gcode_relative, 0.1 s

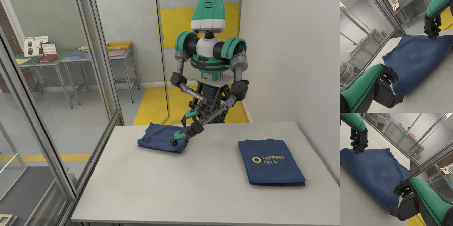R 364 93 62, 5 -10 -99, 61 -78 11, 34, tips 15 24 124, 21 73 125, 4 74 125, -12 75 121, -27 77 109. L 551 183 62, 6 -9 -99, -22 97 -10, 35, tips 15 -23 124, 21 -73 125, 4 -74 125, -13 -74 122, -27 -77 109. Base. Camera 1314 949 977, -57 -63 -53, -70 71 -8

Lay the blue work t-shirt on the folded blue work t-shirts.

T1 G91 G1 X0.0 Y0.3 Z-5.8 A-1.1 B-0.3 C0.0 S29.6
T1 M100 (thumb) 0.3 7.1 -1.4
T1 M100 (index) 0.0 -3.5 -0.3
T1 M100 (middle) 0.0 -2.5 -0.3
T2 G91 G1 X-1.2 Y0.1 Z-5.0 A-0.9 B-0.6 C0.0 S31.8
T2 M100 (thumb) 0.2 -9.3 -1.3
T2 M100 (index) 1.0 4.6 -0.2
T2 M100 (middle) 0.0 3.7 0.0
